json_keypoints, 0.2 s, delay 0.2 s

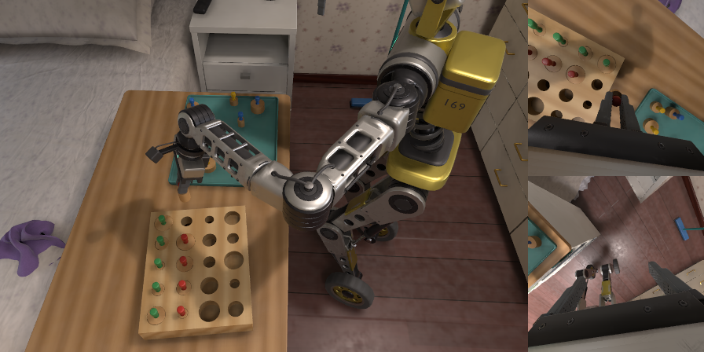R 379 -270 250, 0 0 -100, 0 -100 0, 110. L 447 484 145, 22 22 -95, 72 -70 0, 14. Base. Camera 13 878 923, 28 -53 -80, -89 -46 -1
{"right": {"points": [379.3, -269.8, 369.6, 379.4, -204.7, 249.6, 379.3, -334.7, 249.6]}, "left": {"points": [420.1, 456.8, 258.8, 458.9, 471.8, 144.9, 434.3, 495.7, 144.9]}, "base": [0.0, 0.0, 0.000]}

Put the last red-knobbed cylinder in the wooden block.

{"right": {"points": [379.3, -269.8, 369.6, 379.5, -204.8, 249.5, 379.3, -334.8, 249.6]}, "left": {"points": [398.1, 495.4, 241.2, 430.1, 518.1, 127.3, 414.2, 530.9, 127.2]}, "base": [0.0, 0.1, 0.000]}
